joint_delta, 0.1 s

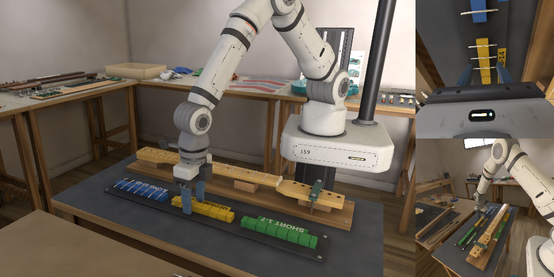R joints 31 44 99 0 37 -113, 541 -288 27, 0 0 -100, -99 13 0, 54. Torso joints 542. Base. Camera 1168 -18 456, -88 -32 -35, -35 94 0

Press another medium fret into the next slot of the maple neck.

R504481505500515496490 B500500500
